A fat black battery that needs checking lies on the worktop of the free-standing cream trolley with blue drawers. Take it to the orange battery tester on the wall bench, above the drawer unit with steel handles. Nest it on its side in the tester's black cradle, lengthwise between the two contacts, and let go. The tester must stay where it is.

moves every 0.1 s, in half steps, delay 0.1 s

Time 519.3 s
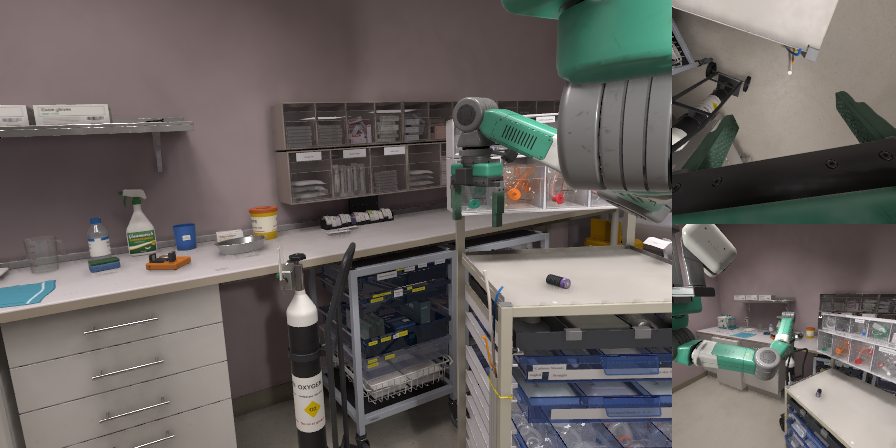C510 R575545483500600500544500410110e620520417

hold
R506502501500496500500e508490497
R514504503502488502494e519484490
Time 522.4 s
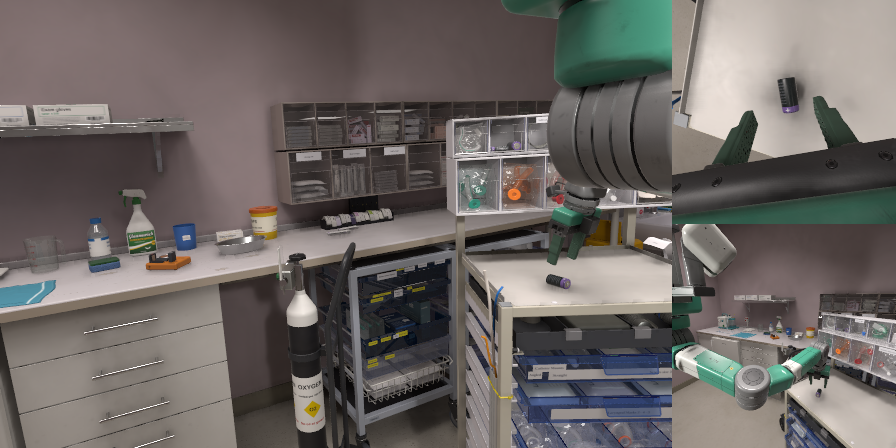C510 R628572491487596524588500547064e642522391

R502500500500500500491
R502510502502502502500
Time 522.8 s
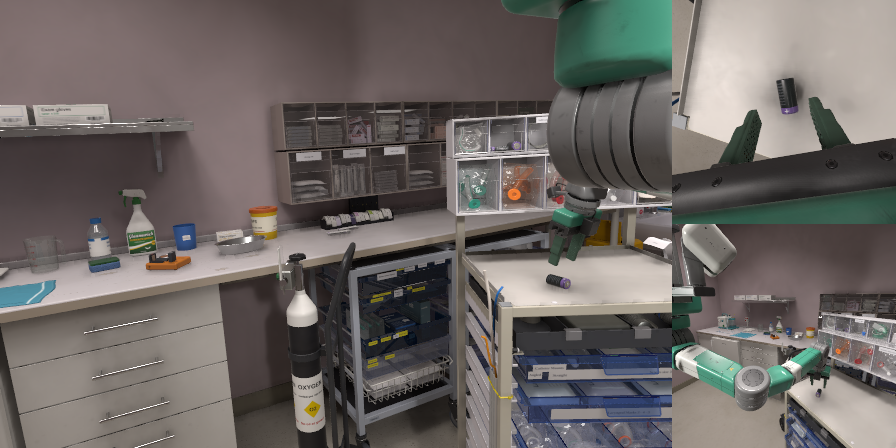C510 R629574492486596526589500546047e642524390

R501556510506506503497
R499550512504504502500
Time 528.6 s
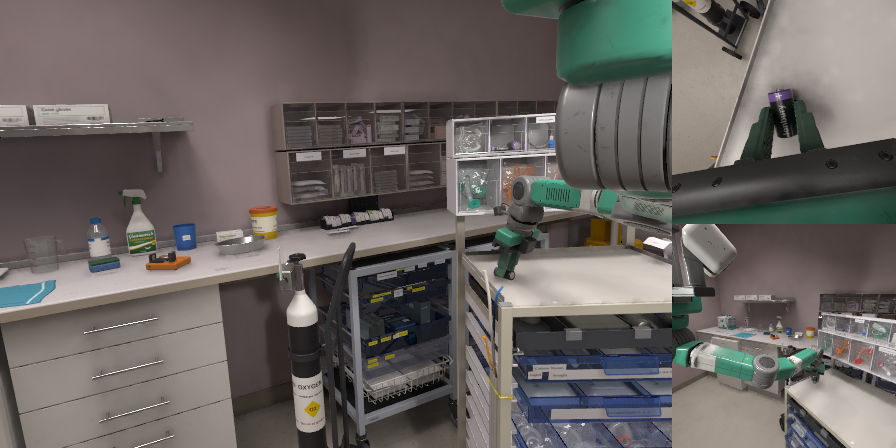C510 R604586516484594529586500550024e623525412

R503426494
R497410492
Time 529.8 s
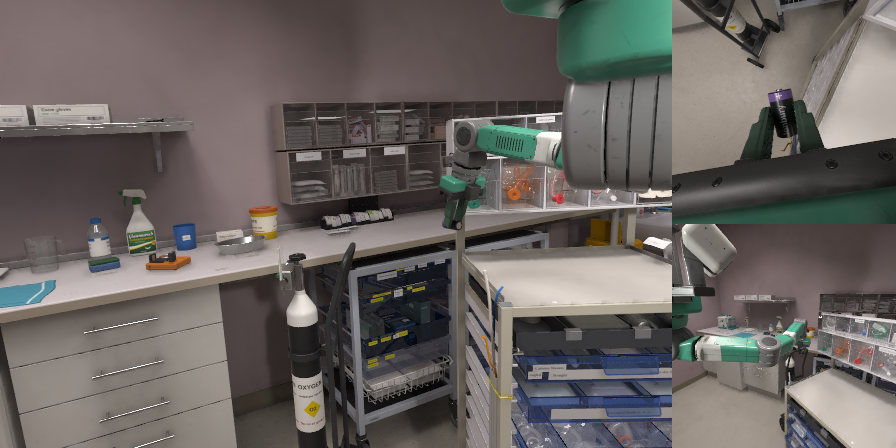C510 R566552519483595528587501550024e609510426

R425498511
R447498509
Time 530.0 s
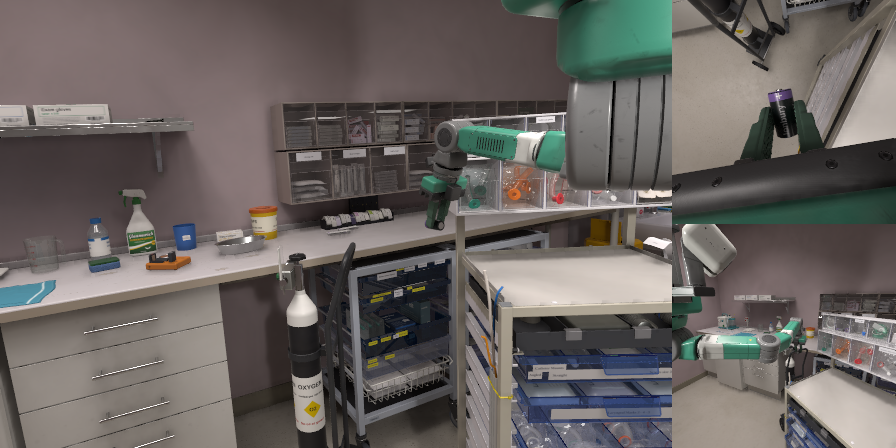C510 R556552521484594529587500549024e604508428

R472500505
R492500501
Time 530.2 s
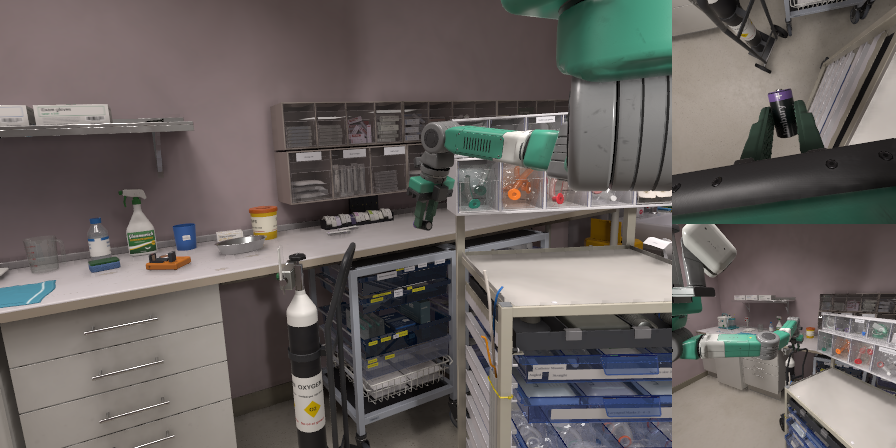C510 R552552521484594529587500549024e603508429

hold
R500500500
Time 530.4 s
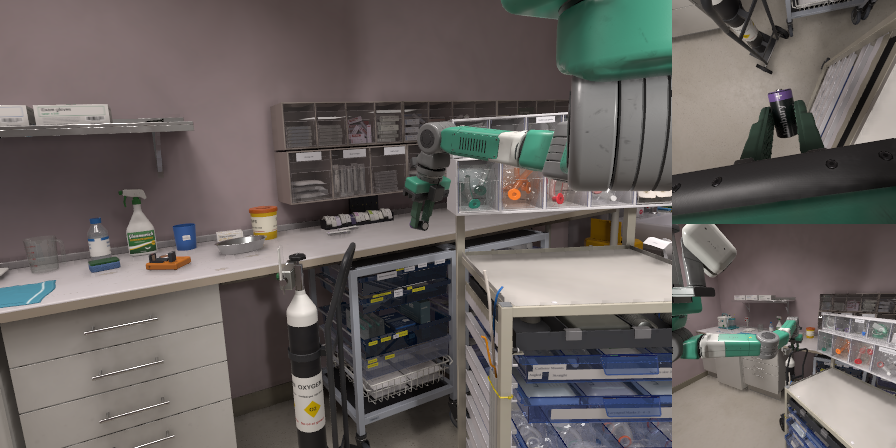C510 R551552521484594529587500549024e602508429

hold
B500503502
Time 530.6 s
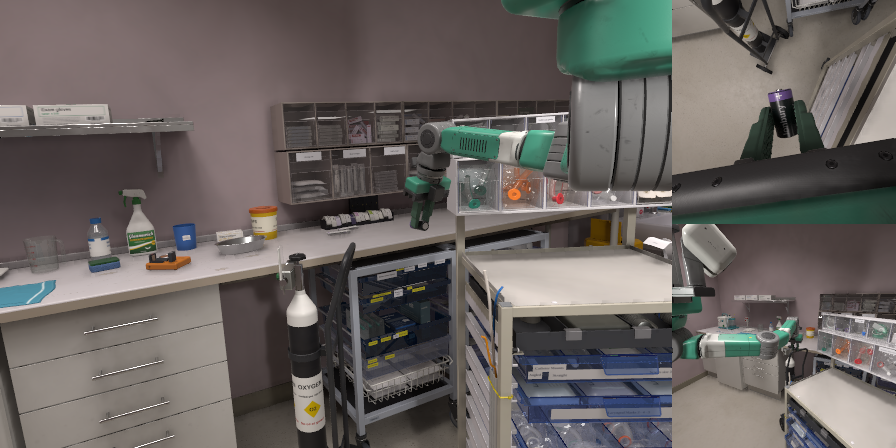C510 R551552521484594529587500549024e602508429

B500507505
B500513509
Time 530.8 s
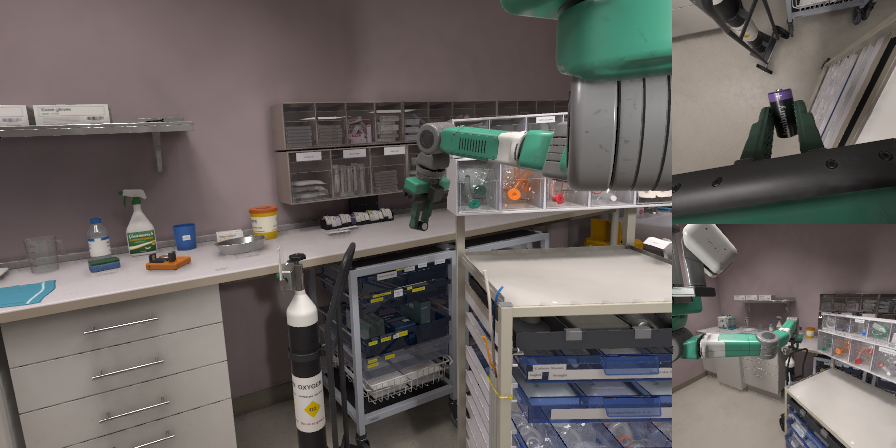C510 R550552522484594529587500549024e602508430

B501519513
B501524517
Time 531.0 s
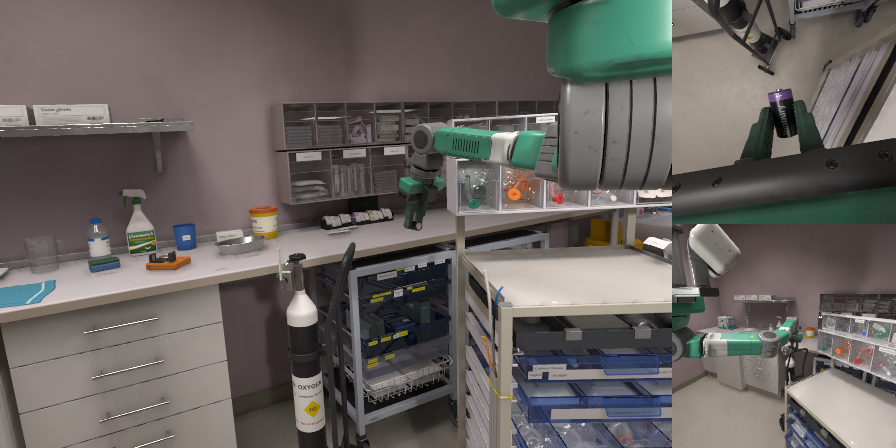C510 R544552525483594529586500551024e598508435

B501529520
B502534524
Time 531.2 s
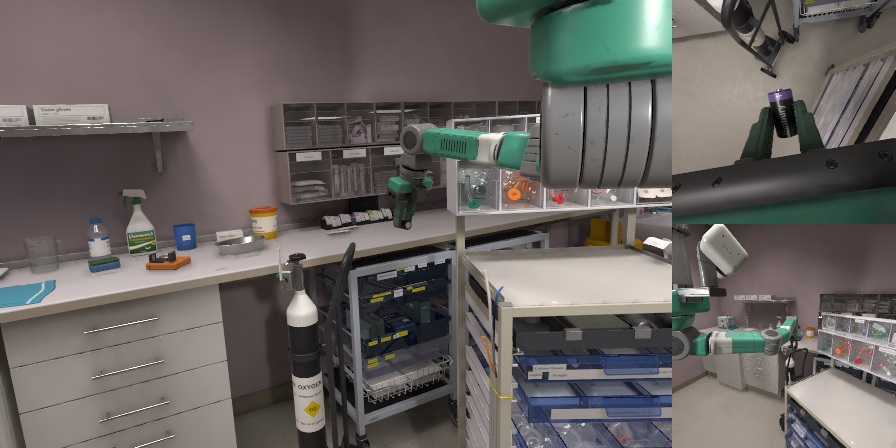C510 R536552530482594528584500554024e592508441

B503538527
B504543530
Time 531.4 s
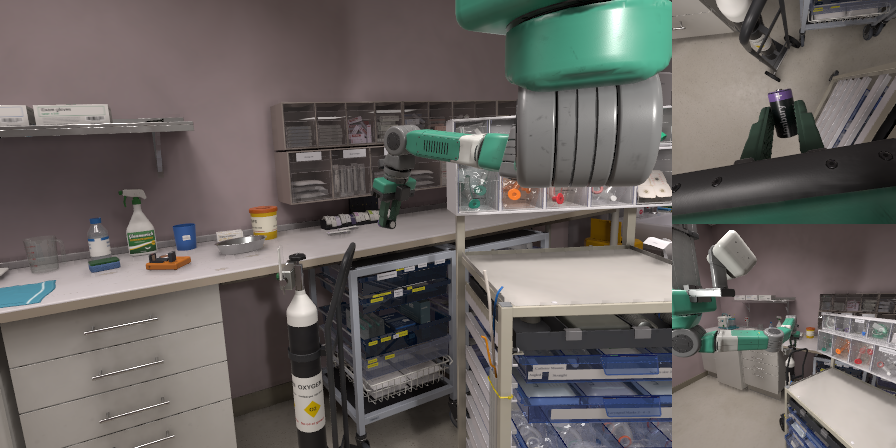C510 R529552535481594528583500556024e589508446

B505548532
B507552535
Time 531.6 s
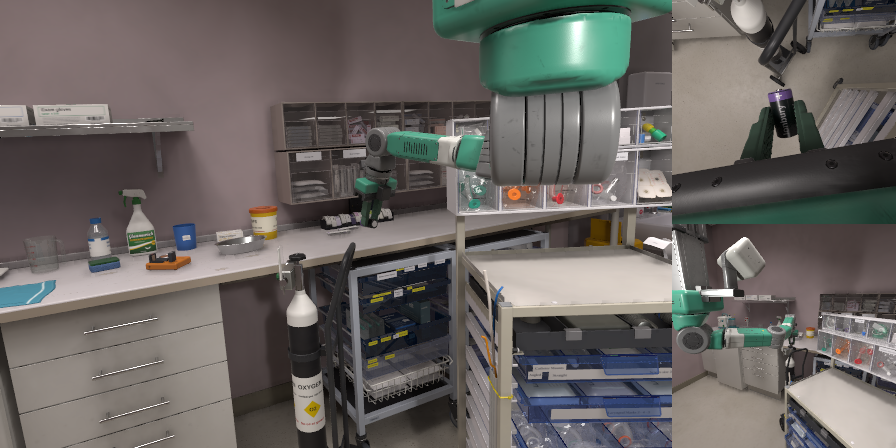C510 R513552544480594526579500561024e577508461

B509555537
B512559540
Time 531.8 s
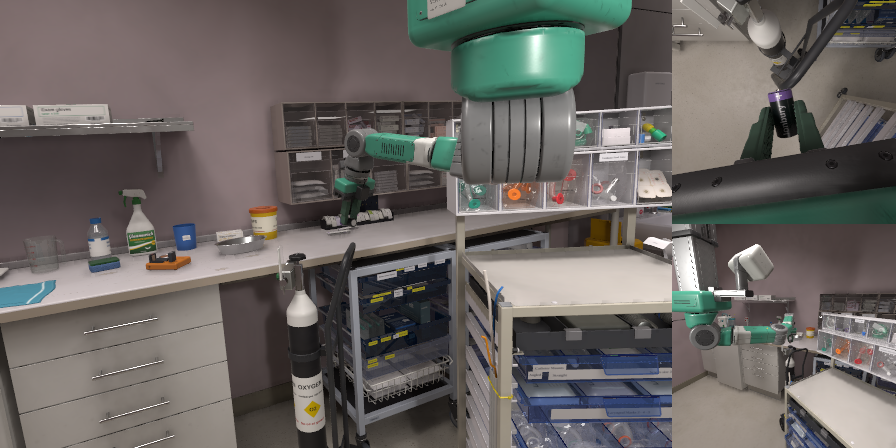C510 R502552550479594525577500564024e572508467

B514562542
B516564544
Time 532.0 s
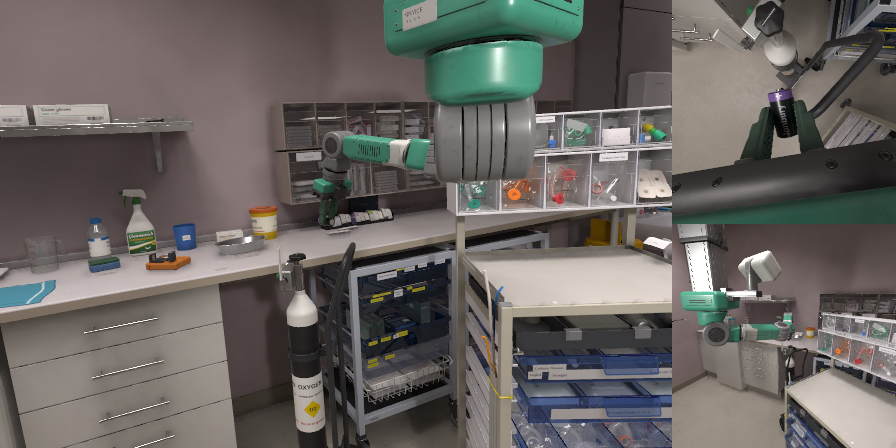C510 R486552560477594524572500569024e561508480

B519566545
B522567545
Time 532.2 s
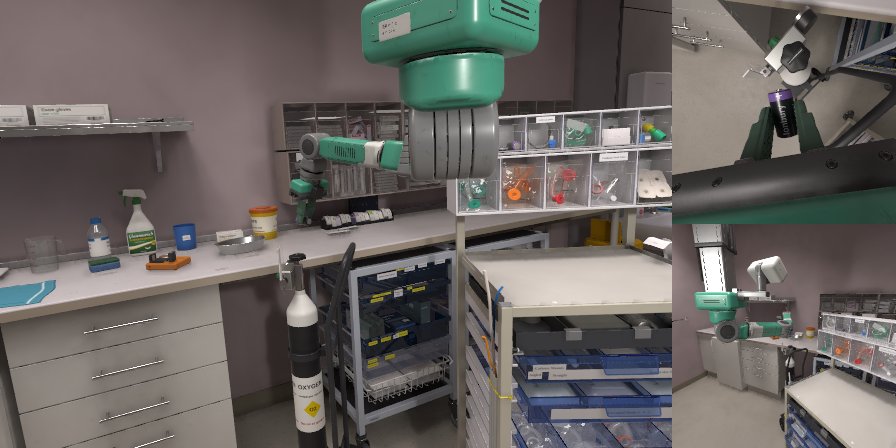C510 R468552568476594522568500574024e548508494

B525568547
B528567547
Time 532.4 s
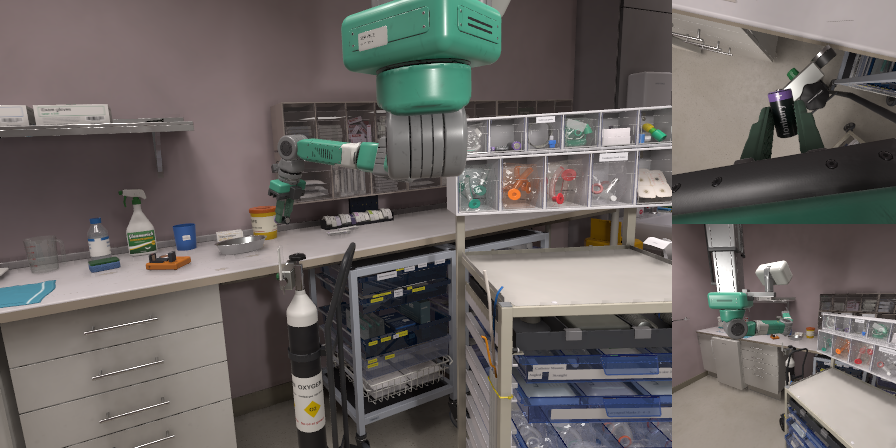C510 R450552577474594521562500578024e536508508

B530566547
B532565547
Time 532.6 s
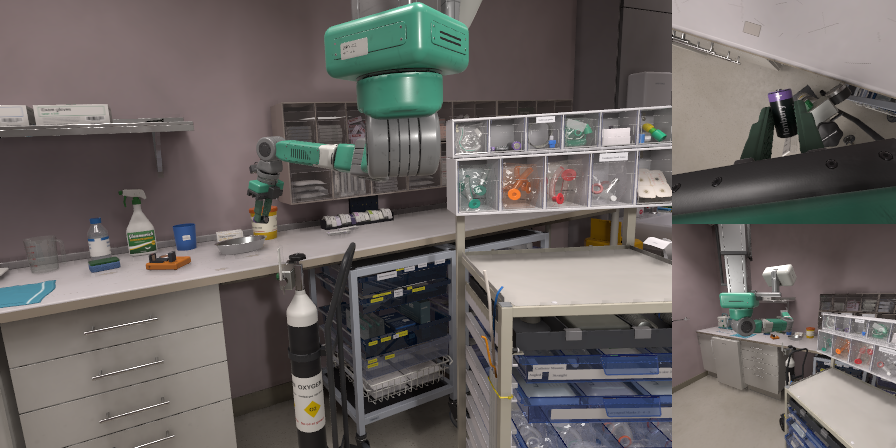C510 R428552587472594518555500584024e516508529

B534563546
B536560545
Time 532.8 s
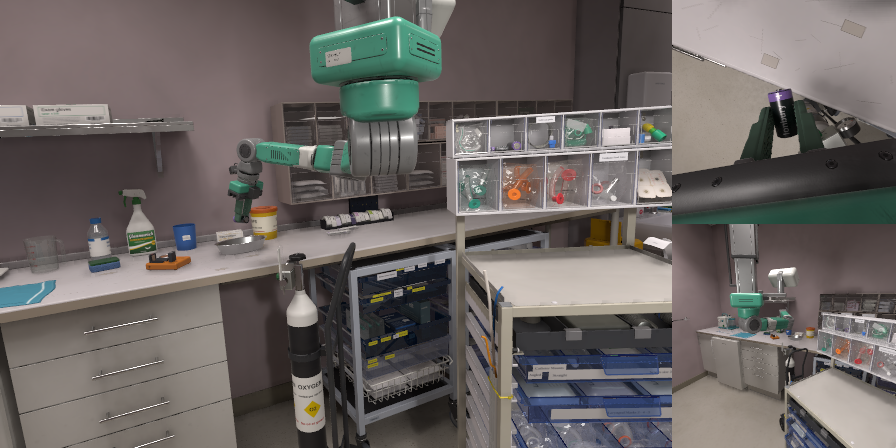C510 R411552595471594516549500587024e503508543

B537558545
B537554543
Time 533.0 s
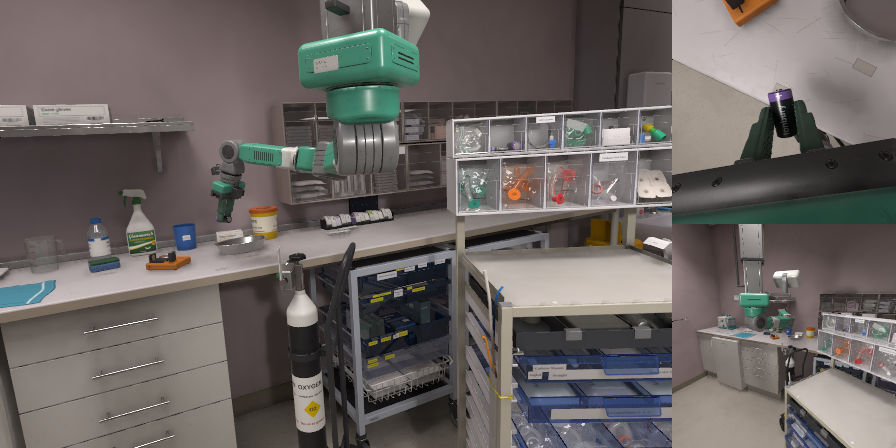C510 R395552601470594514543500590024e490508555

B537550541
B537546539
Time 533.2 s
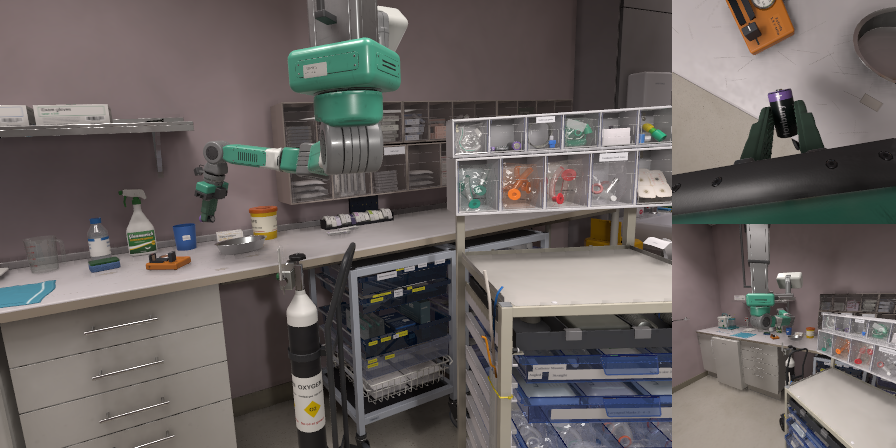C510 R381552606469594512537500593024e479508566

B536542537
B534538534
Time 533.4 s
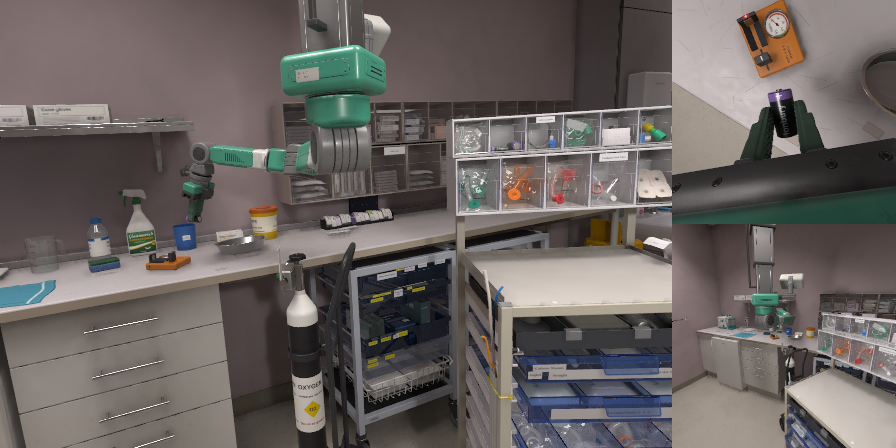C510 R369552610469594511531500595024e469508576

B532534531
B529529529
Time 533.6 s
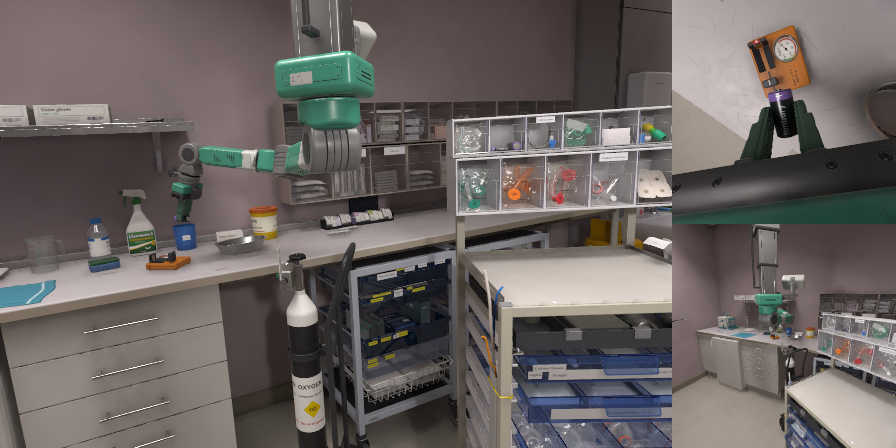C510 R359552612468594509527500596024e460508584

B526525526
B523521522
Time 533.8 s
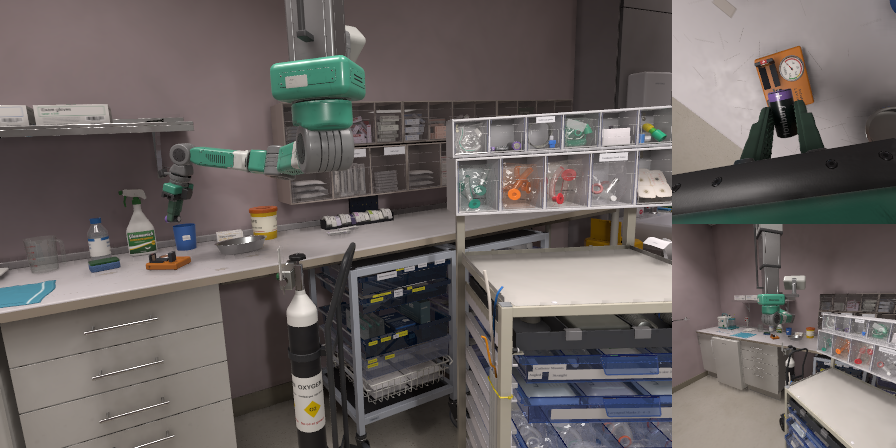C510 R351552614468594508523500597024e453508590

B520517518
B516514515
